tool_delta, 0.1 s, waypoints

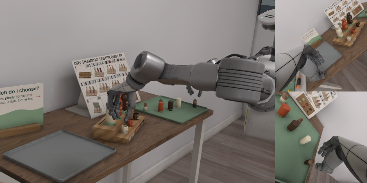R 369 571 1978, 19 93 33, -75 -8 66, 31, tips 15 27 134, 26 74 136, 7 74 135, -11 43 72. L -24 444 1186, 0 100 0, 77 0 -64, 30, tips 15 -28 134, 26 -74 136, 7 -74 135, -11 -43 71. Base. Camera 1497, 2 28 96, 100 -7 0

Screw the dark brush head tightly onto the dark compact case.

R514492540501500500499t499501500i500500500m500500500r500500500 L501500500500500500499t500499500i500500500r500500500 B500499500
